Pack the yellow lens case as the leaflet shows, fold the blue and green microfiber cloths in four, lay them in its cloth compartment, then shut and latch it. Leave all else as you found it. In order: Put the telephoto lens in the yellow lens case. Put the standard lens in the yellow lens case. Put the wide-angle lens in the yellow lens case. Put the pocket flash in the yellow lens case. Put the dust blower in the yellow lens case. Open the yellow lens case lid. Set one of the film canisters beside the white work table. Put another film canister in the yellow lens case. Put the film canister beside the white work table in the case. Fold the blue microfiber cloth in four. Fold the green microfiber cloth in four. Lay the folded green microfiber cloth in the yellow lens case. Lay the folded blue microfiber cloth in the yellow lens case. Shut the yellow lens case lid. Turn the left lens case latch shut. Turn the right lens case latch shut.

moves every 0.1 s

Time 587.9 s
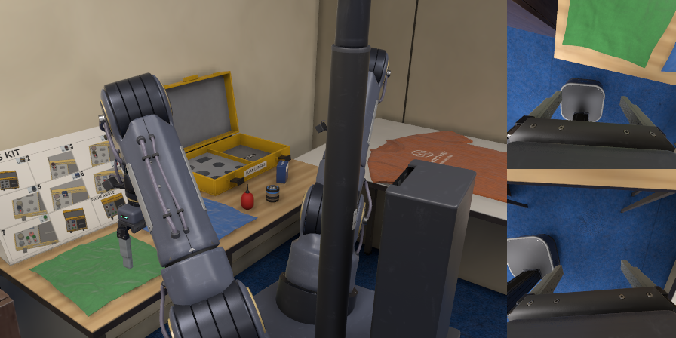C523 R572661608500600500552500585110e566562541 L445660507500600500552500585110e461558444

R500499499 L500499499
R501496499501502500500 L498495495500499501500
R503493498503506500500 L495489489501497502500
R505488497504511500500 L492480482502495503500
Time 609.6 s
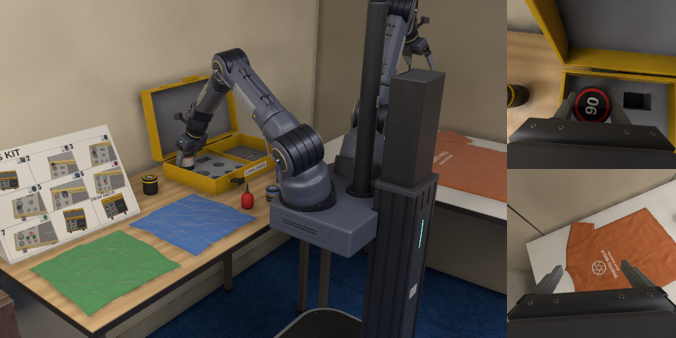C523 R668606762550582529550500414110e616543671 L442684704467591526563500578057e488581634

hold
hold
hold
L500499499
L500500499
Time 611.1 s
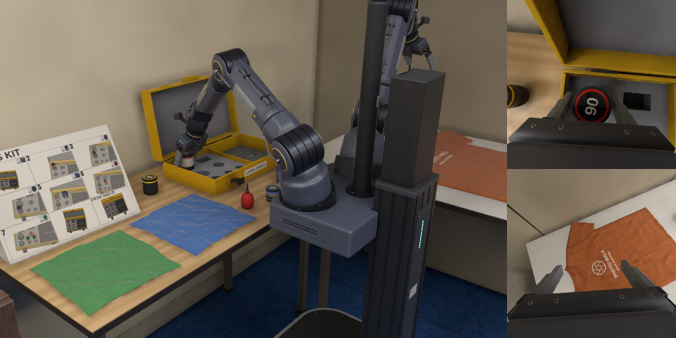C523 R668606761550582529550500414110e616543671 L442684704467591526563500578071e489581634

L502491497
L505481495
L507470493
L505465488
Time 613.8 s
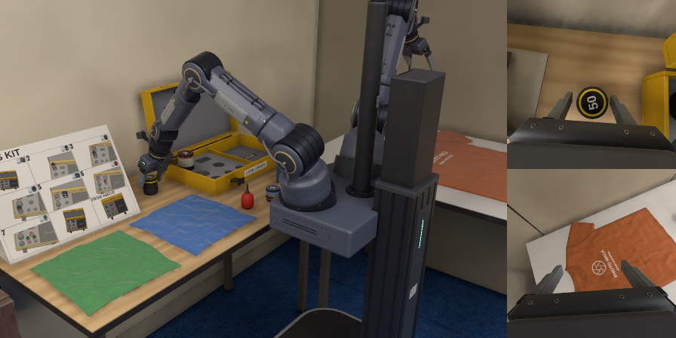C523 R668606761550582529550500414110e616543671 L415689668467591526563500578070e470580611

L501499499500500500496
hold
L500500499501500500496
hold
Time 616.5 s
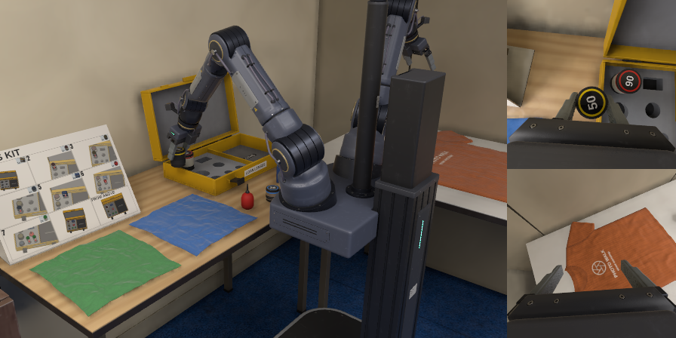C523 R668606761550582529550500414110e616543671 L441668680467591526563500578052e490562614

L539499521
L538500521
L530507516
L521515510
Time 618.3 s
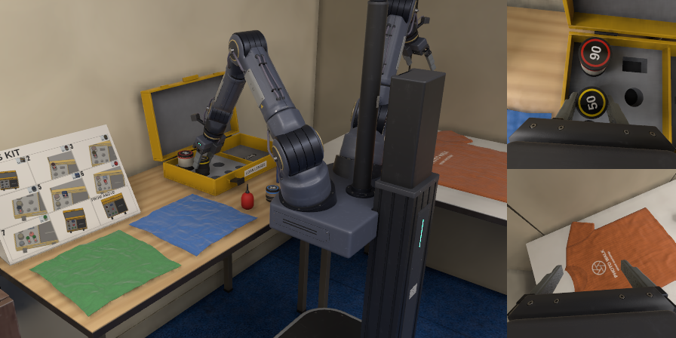C523 R668606761550582529550500414110e616543671 L458681690467591526563500578052e501567630

L500509499
L501509499
L500509499
L500507499
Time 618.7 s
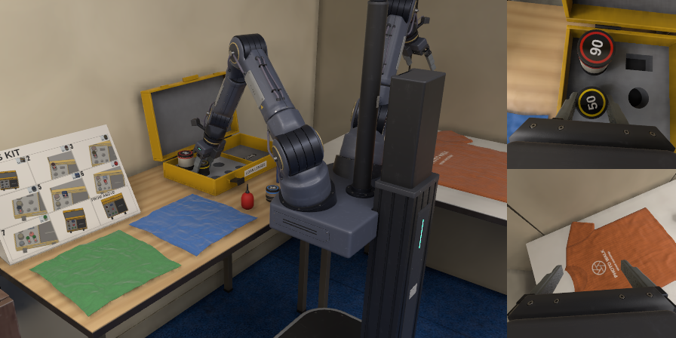C523 R668606761550582529550500414110e616543671 L458685690467591526563500578052e501570633

L500505499
hold
hold
hold
L501501499500500500517
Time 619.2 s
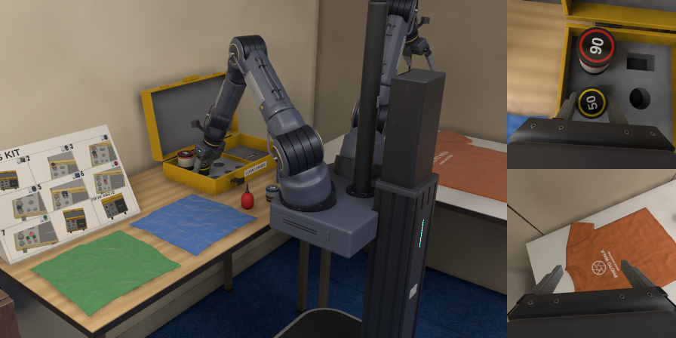C523 R668606761550582529550500414110e616543671 L458686690467591526563500578052e501571634

L501500499
hold
L500499498
hold
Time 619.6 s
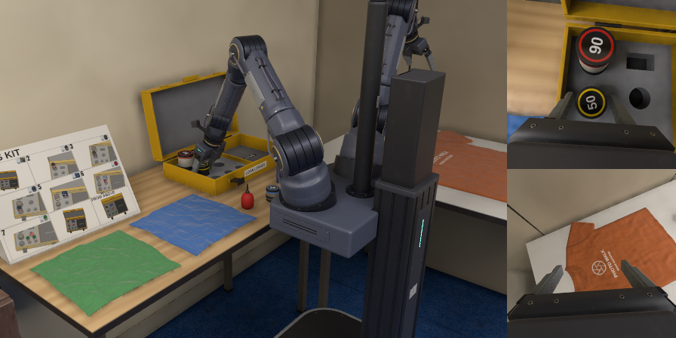C523 R668606761550582529550500414110e616543671 L458686690467591526563500578069e501571634

hold
hold
hold
L502491498
L504481496
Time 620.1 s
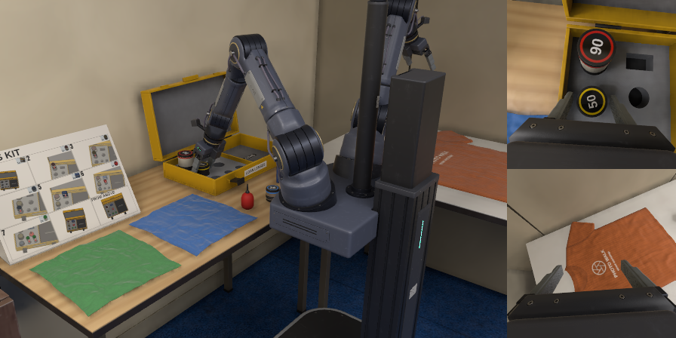C523 R668606761550582529550500414110e616543671 L459684690467591526563500578069e501570633

L507471494
L511466491
L523471485498500498500
L535481479497500496500
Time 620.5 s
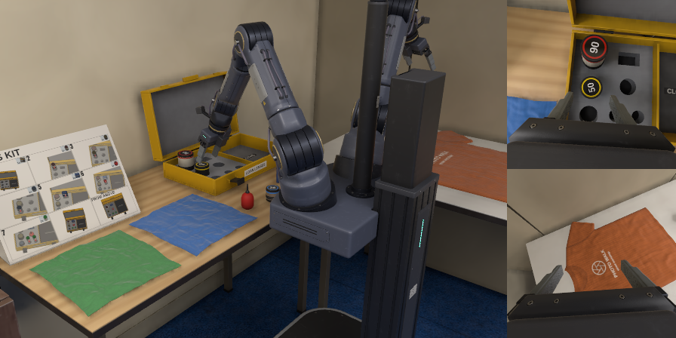C523 R668606761550582529550500413110e616543671 L466672685469592525563500578069e505560625

L543491476496500494500e511483482
L545498474495500494500e510486485
L546501473494500493500
L548501473495500493500
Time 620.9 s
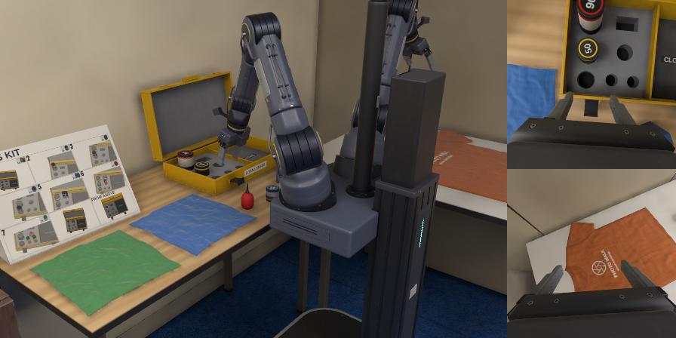C523 R668606761550582529550500413110e616543671 L485671675477596518563500578069e510554618

L547501473495500494500
L548501473495500494500
L547501474495500493500
L546501473495500493500
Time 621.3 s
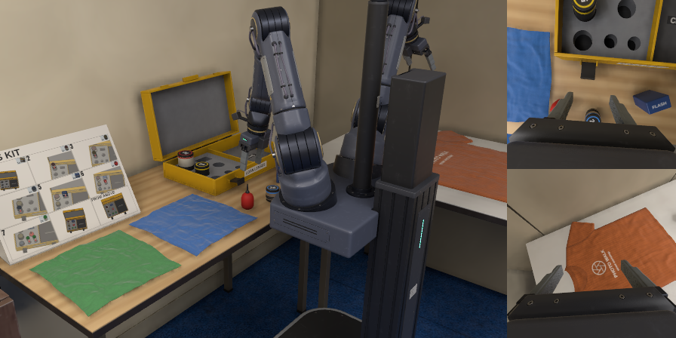C523 R668606761550582529550500413110e616543671 L505672664486598511563500578069e516549613

L545506474495500493500
L542512476495500493500
L530520483
L518526489498500498500
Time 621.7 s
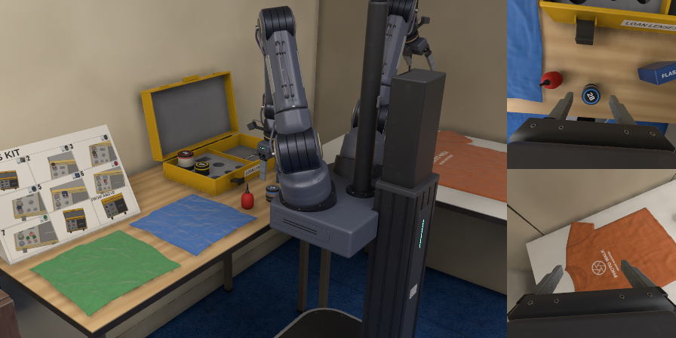C523 R668606761550582529550500414110e616543671 L520678655493600506563500578069e520549614

L508530494
L503529497
L501524498
L501517498
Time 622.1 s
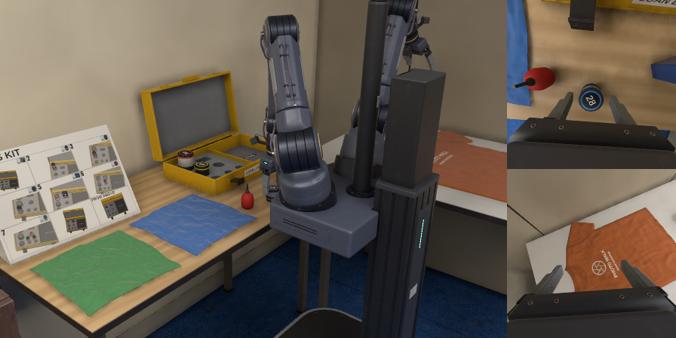C523 R668606761550582529550500414110e616543671 L521689654493600505563500578069e524556626

L500508498
hold
hold
hold
L500499499501500500496
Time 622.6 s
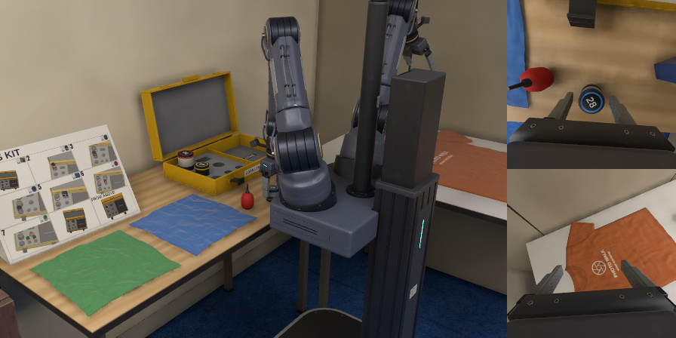C523 R668606761550582529550500414110e616543671 L521690654493600505563500578069e524557628

hold
L500500499500500500500
L500500500500500500496
hold
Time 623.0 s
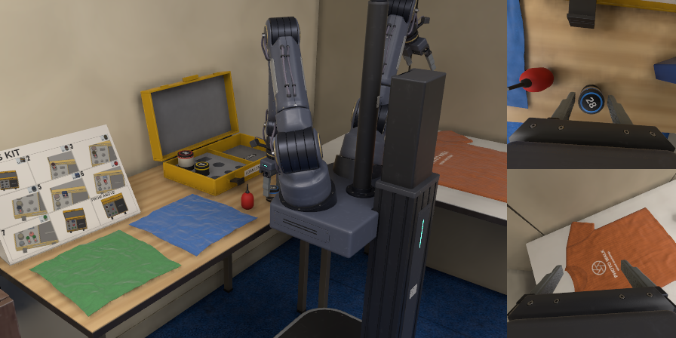C523 R668606761550582529550500414110e616543671 L521691654493600506563500578061e525557628

L500499499500500500496
hold
L500499499500500500496
hold
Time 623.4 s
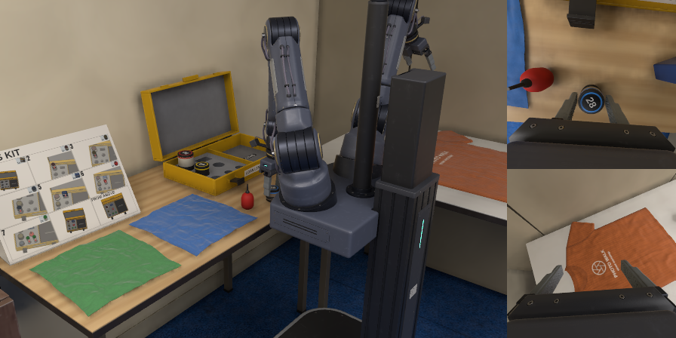C523 R668606761550582529550500414110e616543671 L521690654493600505563500578053e524557628

L500500499500500500496
hold
L500500499500500500496
hold
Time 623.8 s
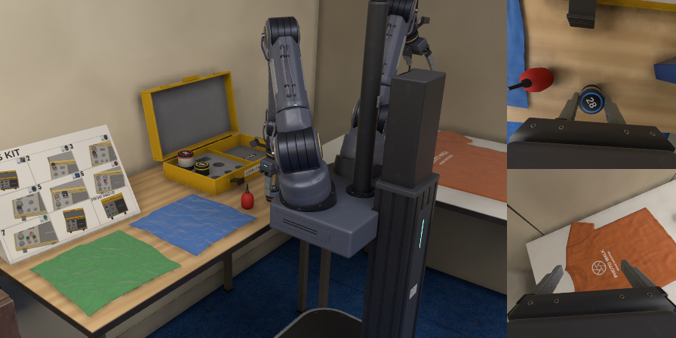C523 R668606761550582529550500414110e616543671 L521691654493600505563500578045e524557628

L500499499500500500496
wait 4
L500490500
L499480500
L497469501
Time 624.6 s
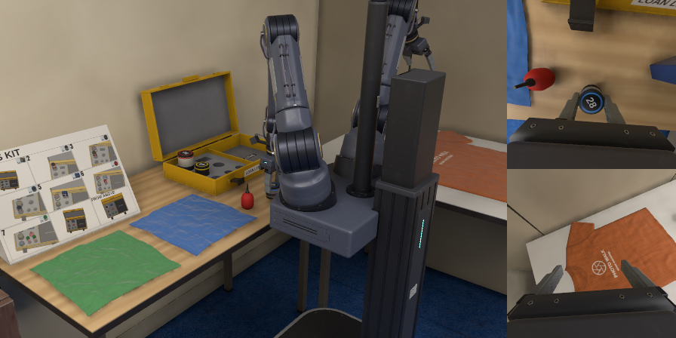C523 R668606761550582529550500414110e616543671 L521687654493600505563500578045e523555625

L495462502
L489461506
L481467509
L472478513
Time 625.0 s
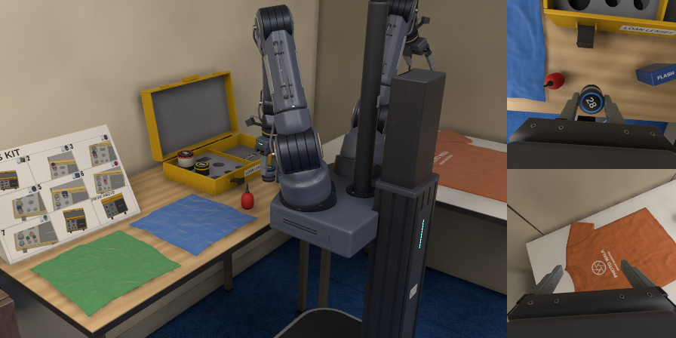C523 R668606761550582529550500414110e616543671 L516672657493600505563500578045e517548611

L465487516
L462494517
L461498518
L462500518
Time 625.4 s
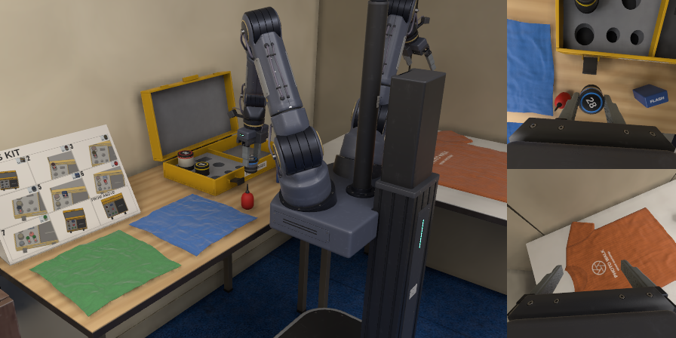C523 R668606761550582529550500414110e616543671 L501668665494600505563500578045e509550611

L462499517
L461499517
L461499517
L461500518
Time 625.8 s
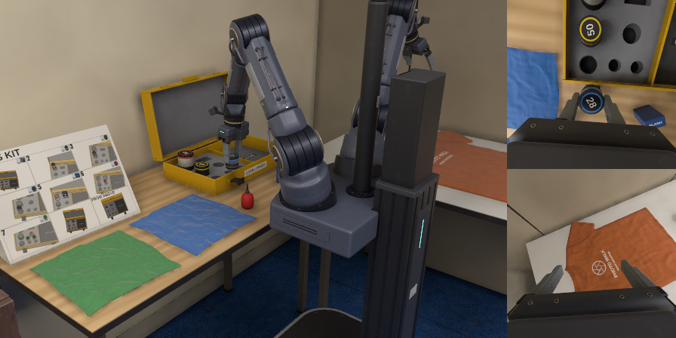C523 R668606761550582529550500414110e616543671 L485669673494600505563500578045e501556615

L464502516
L474509511
L486516506
L495520502
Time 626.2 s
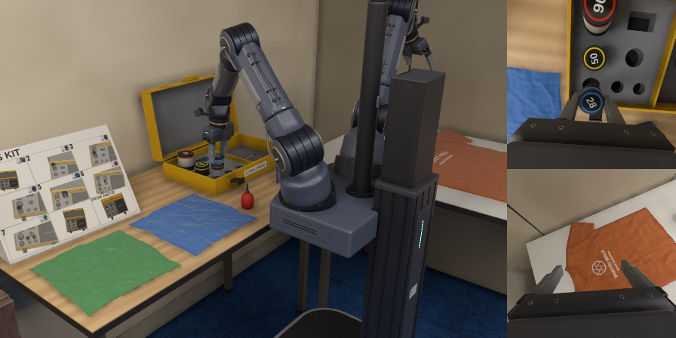C523 R668606761550582529550500414110e616543671 L474673678494600505563500578045e495562620

L499520500
L500516499
L500510499
L500504498
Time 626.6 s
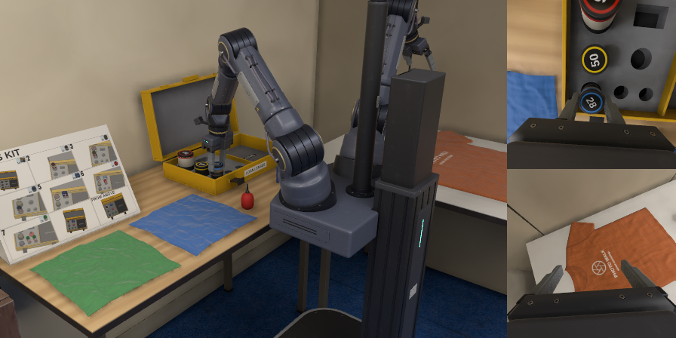C523 R668606761550582529550500414110e616543671 L473680679493600505563500578045e494565623

hold
hold
hold
L500500499
L500502499
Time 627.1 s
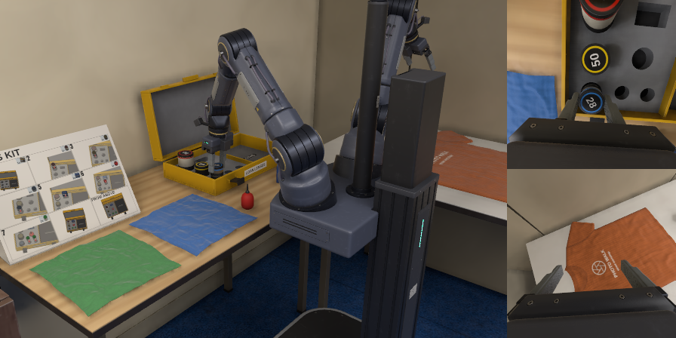C523 R668606761550582529550500414110e616543671 L473680679493600505563500578045e494566623

L500505499
L500507499
L500508499
L500509499
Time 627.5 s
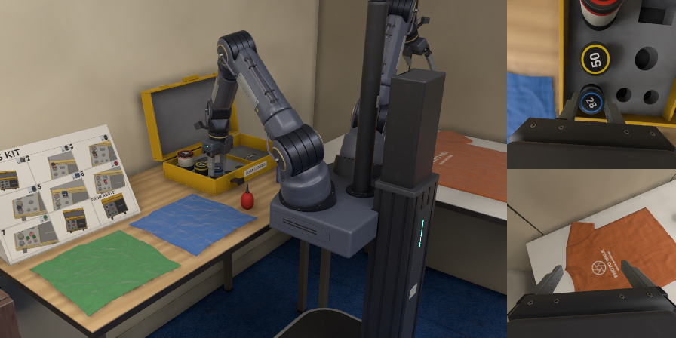C523 R668606761550582529550500414110e616543671 L473684679493600505563500578045e493567625

L500508499
L500508499
L501506499e496505502
L501505499
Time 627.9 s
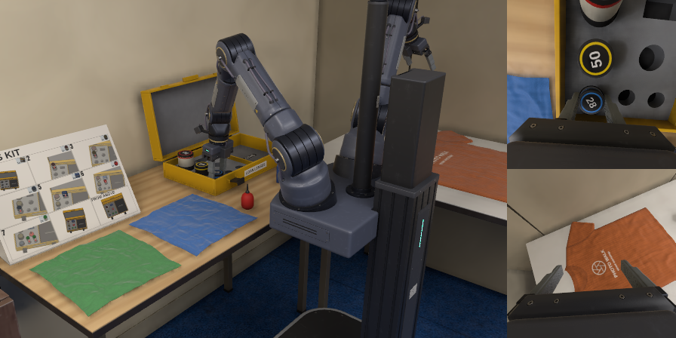C523 R668606761550582529550500414110e616543671 L473687679493600505563500578045e492569627

hold
hold
L500500499500500500517
hold
L500499499
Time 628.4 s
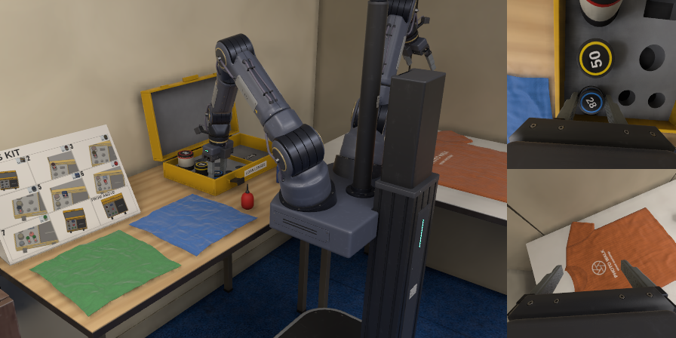C523 R668606761550582529550500414110e616543671 L473688679493600505563500578056e492570627

hold
hold
hold
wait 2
R492502495500496500500 L500497498
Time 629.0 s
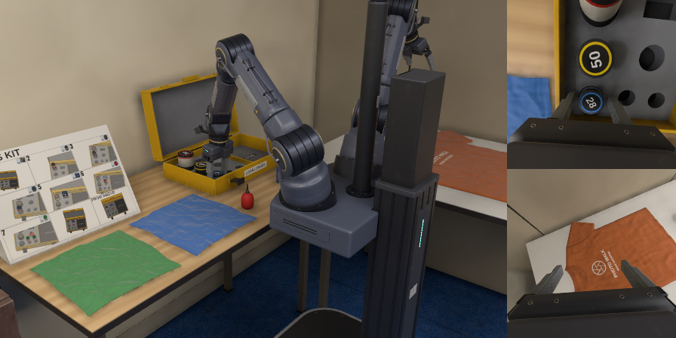C523 R668606761550582529551500414110e616543671 L473687679493600505563500578062e492570627

R484505491499491501500 L500493498
R475507486498487501500 L501489498
R469509484498484501500 L502487498
R465510483498482501500 L502486498
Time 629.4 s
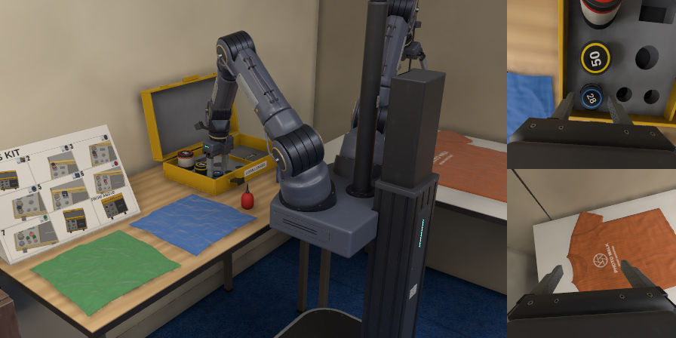C523 R656610756542583536567499426110e614541663 L473683678493600505563500578062e493567625

R465511482498482501500 L501485499
R465511482497482501500 L501486499
R466511483497482502500 L501486498
R466511483497482502500 L502486497
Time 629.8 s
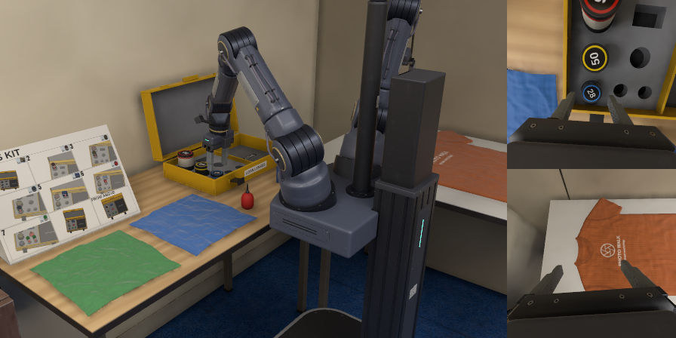C523 R642615750530585542584497446110e613541652 L474677678493600505563500578062e494564622

R466511482498482501500 L503486496
R464511481498482501500 L503487495
R465511481497482502500 L504488493
R466511482497483502500 L506489491
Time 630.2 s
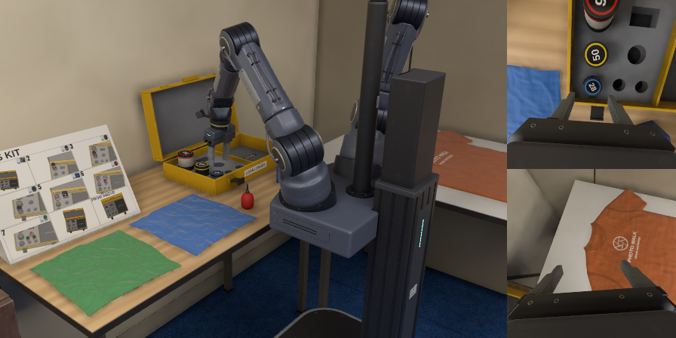C523 R626620743517587546595497470110e616542643 L475672676493600505563500578062e495561618

R466512482497483501500 L508491489
R466512482497482501500 L509493487
R467513482498482502500 L510495485
R467514482498482502500 L510497485
